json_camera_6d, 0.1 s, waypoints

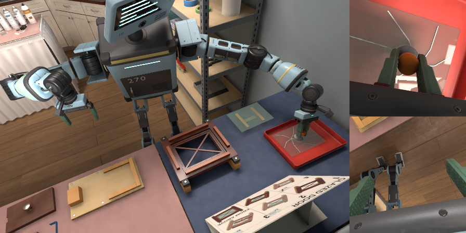R -400 15 906, 11 68 73, -98 20 -4, 110. L 616 84 1012, 0 92 39, -92 15 -36, 26. Base. Camera 904, -11 -67 -73
{"right": {"position": [-0.400, 0.015, 0.906], "rotation": [0.175, 0.705, -0.687, -0.978, 0.205, -0.039], "gripper": 0.110}, "left": {"position": [0.616, 0.084, 1.012], "rotation": [0.387, 0.363, -0.847, -0.922, 0.153, -0.356], "gripper": 0.026}, "base": [0.000, 0.000, 0.000]}

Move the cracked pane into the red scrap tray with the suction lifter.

{"right": {"position": [-0.400, 0.014, 0.906], "rotation": [0.175, 0.709, -0.683, -0.978, 0.204, -0.039], "gripper": 0.110}, "left": {"position": [0.606, 0.049, 0.979], "rotation": [0.389, 0.362, -0.847, -0.921, 0.148, -0.360], "gripper": 0.000}, "base": [0.000, 0.000, 0.000]}
